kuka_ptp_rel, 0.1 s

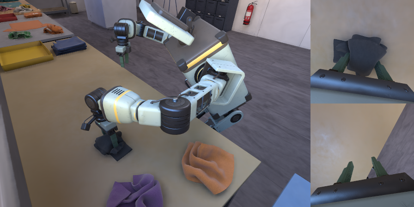R joints 134 45 -79 113 103 -103 -84, 469 -200 134, 1 0 -100, -45 -89 -1, 54. L joints 137 47 -106 89 -84 92 73, 563 330 22, -9 14 -99, 53 -83 -16, 71. Torso joints 282. Base. Camera 461 872 626, -14 -78 -61, -98 17 0

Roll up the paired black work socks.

L: PTP_REL {A1 0.04, A2 -0.26, A3 -0.10, A4 -0.19, A5 -0.04, A6 0.35, A7 0.04}
L: GRIP(60.4)
